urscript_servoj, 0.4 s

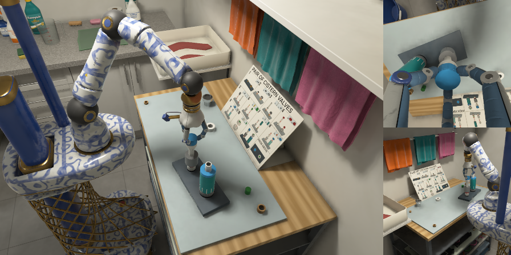R joints -26 31 -70 108 32 64 -105, 425 -193 1062, 0 -1 -100, 66 75 -1, 36, tips 0 -25 144, 23 13 145, -22 14 145. Torso joints 586. Base. Camera 195 -873 1815, 23 68 -70, 95 -32 0
servoj([-0.4534, 0.5457, -1.2147, 1.8883, 0.5625, 1.1115, -1.8260])
rq_move(191)
set_thumb([0.000, -0.025, 0.144])
set_index([0.023, 0.013, 0.145])
set_middle([-0.022, 0.014, 0.145])
set_torso([0.586])
set_base([0.000, 0.000, 0.0000])

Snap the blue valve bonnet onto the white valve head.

servoj([-0.4346, 0.5655, -1.1860, 1.9063, 0.5839, 1.0820, -1.8381])
rq_move(217)
set_thumb([0.000, 0.007, 0.125])
set_index([-0.017, -0.010, 0.114])
set_middle([0.017, -0.010, 0.114])
set_torso([0.584])
